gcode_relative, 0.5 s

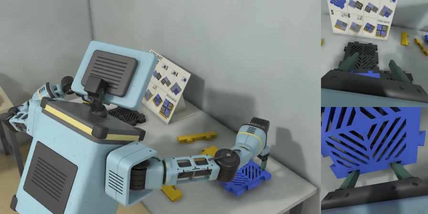R 655 -410 838, 1 1 -100, 27 96 1, 88. L 467 368 987, 74 -35 -57, -43 -90 0, 88. Base. Camera -652 -1029 1978, 64 58 -51, 66 -75 -3

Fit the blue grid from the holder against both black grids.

T1 G91 G1 X0.0 Y0.0 Z1.8 A0.0 B0.0 C0.0 S59.9
